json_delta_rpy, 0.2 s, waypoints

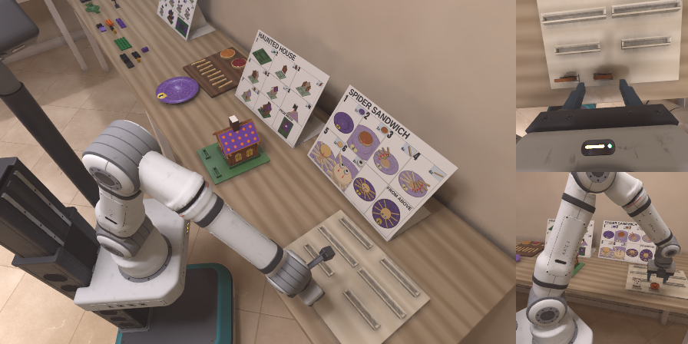R 537 -149 83, 30 18 -94, 53 -85 0, 64. Base. Camera 433 -427 912, -1 62 -78, 100 -5 -5

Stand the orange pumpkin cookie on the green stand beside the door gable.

{"arm": {"position": {"x": 7.5, "y": 1.5, "z": -22.0}}, "base": {"forward": -0.4, "left": 0.0, "turn_left": 0.0}}
